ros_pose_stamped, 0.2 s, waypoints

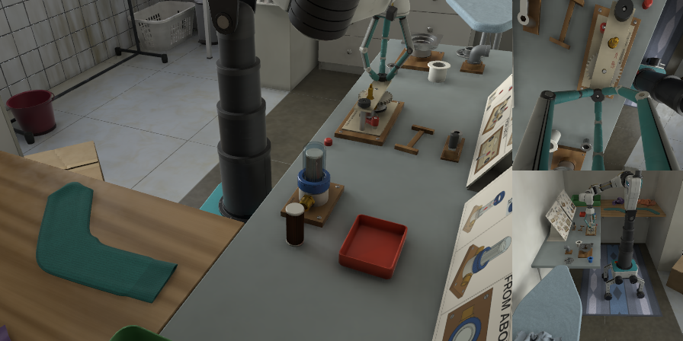R 393 -19 908, 0 0 -100, -94 33 0, 20, tips 0 -16 198, 15 7 199, -13 9 198. Base. Camera 543 -1125 1377, -34 76 -56, 92 38 -5
pose: {position: {x: 0.3930, y: -0.0185, z: 0.9080}, orientation: {x: 0.580, y: -0.815, z: 0.000, w: 0.001}}
gripper: {position: 0.0197}
thumb: {thumb_x: 0.0000, thumb_y: -0.0161, thumb_z: 0.1977}
index: {index_x: 0.0149, index_y: 0.0073, index_z: 0.1988}
middle: {middle_x: -0.0132, middle_y: 0.0092, middle_z: 0.1983}
base: {forward: 0.0000, left: 0.0000, turn_left: 0.000}

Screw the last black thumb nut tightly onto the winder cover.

pose: {position: {x: 0.3923, y: -0.0187, z: 0.9090}, orientation: {x: 0.577, y: -0.817, z: 0.000, w: 0.002}}
gripper: {position: 0.0000}
thumb: {thumb_x: 0.0000, thumb_y: -0.0091, thumb_z: 0.1957}
index: {index_x: 0.0039, index_y: 0.0043, index_z: 0.1958}
middle: {middle_x: -0.0052, middle_y: 0.0012, middle_z: 0.1953}
